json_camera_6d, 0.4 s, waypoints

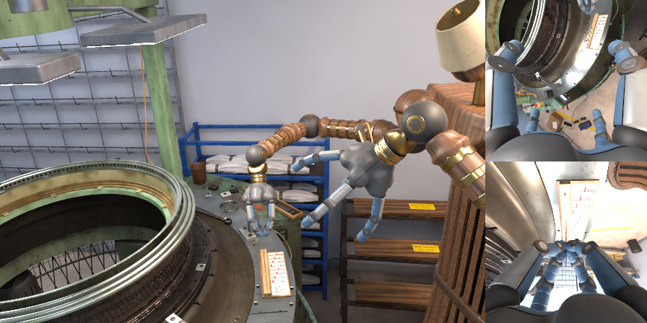R 73 258 1460, 8 100 -6, 68 -10 -73, 4, tips 0 -11 180, 11 0 180, 0 13 179, -12 0 179. L 206 91 939, -49 59 64, 57 -34 75, 195, tips 0 110 179, 110 0 179, 0 -110 179, -110 0 179. Camera 996, -7 -91 -41
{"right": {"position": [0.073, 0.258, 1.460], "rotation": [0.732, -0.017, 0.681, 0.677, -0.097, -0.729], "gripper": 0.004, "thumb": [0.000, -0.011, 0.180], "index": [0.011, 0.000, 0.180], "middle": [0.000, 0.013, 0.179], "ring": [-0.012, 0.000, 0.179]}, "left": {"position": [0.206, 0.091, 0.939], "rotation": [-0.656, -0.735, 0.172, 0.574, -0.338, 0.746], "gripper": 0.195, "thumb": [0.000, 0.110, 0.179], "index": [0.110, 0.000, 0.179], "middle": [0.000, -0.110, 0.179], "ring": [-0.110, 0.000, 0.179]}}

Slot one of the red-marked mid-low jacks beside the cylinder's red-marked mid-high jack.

{"right": {"position": [0.057, 0.232, 1.437], "rotation": [0.876, 0.262, 0.405, 0.431, -0.047, -0.901], "gripper": 0.000, "thumb": [0.000, -0.008, 0.178], "index": [0.006, 0.001, 0.177], "middle": [0.000, 0.007, 0.176], "ring": [-0.006, 0.000, 0.176]}, "left": {"position": [0.206, 0.091, 0.939], "rotation": [-0.656, -0.735, 0.172, 0.574, -0.337, 0.746], "gripper": 0.195, "thumb": [0.000, 0.110, 0.179], "index": [0.110, 0.000, 0.179], "middle": [0.000, -0.110, 0.179], "ring": [-0.110, 0.000, 0.179]}}
